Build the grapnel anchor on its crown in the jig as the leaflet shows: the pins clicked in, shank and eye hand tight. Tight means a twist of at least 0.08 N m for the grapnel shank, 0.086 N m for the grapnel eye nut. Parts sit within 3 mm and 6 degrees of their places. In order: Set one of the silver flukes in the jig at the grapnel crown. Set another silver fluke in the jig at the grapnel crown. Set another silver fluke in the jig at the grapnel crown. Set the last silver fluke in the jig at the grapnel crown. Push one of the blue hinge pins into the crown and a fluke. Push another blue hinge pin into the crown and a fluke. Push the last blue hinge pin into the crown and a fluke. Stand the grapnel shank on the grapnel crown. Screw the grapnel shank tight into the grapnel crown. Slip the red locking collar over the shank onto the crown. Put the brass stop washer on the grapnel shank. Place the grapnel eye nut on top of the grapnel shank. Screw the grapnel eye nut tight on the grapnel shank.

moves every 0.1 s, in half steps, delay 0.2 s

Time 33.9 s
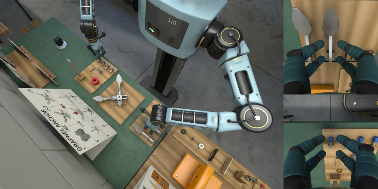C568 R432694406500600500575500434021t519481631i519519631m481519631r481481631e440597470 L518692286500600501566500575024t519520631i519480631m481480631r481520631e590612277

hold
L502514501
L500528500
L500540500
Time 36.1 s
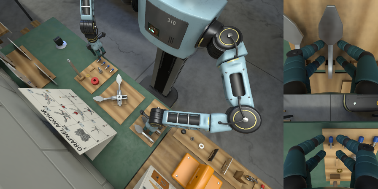C568 R432694406500600500575500434021t519481631i519519631m481519631r481481631e440597470 L517704287500600500566500575024t519520631i519480631m481480631r481520631e587617278

Lt500496500i500505500m500505500r500496500
Lt500496500i500505500m500505500r500496500
Lt500496500i500505500m500505500r500496500
Lt500496500i500505500m500505500r500496500
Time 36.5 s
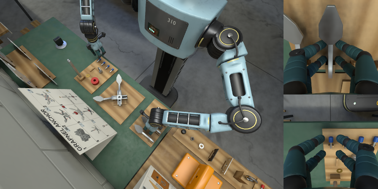C568 R432694406500600500575500434021t519481631i519519631m481519631r481481631e440597470 L517704287500600500566500575015t519516631i519485631m481485631r481516631e587617278

Lt500496500i500501500m500505500r500496500
Lt500501500m500499500r500496500
Lt500501500m500499500r500496500
Lt500490496i500517493m500516493r500487494
Lt500480490i500530483m500530483r500473484
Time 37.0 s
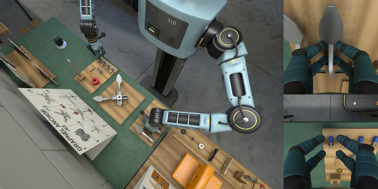C568 R432694406500600500575500434021t519481631i519519631m481519631r481481631e440597470 L518704287500600500566500575010t519513631i519487632m481488632r481512631e587617278

Lt500474485i500538473m500539473r500464474
hold
Lt500481490i500530481m500531480r500472482
L502490501t500484492i500527484m500528483r500475484
